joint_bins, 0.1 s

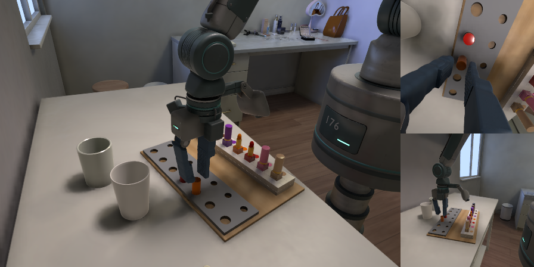R joints -6 49 98 0 33 -101, 601 60 68, 0 0 -100, -96 -29 0, 25. Torso joints 248. Base. Camera 765 482 419, -31 -81 -50, -94 34 3

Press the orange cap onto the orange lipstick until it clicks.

128 128 128 128 128 128 70 128 128 128 128
